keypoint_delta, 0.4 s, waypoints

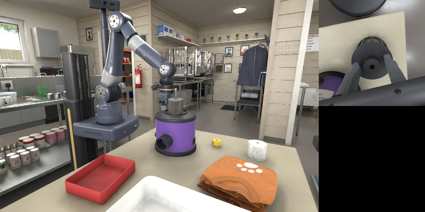R 34 223 810, -1 100 0, 43 0 90, 47. Base. Camera 299, 0 21 98, 100 1 0

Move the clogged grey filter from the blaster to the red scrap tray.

R498454494493501469522500523 B500500500
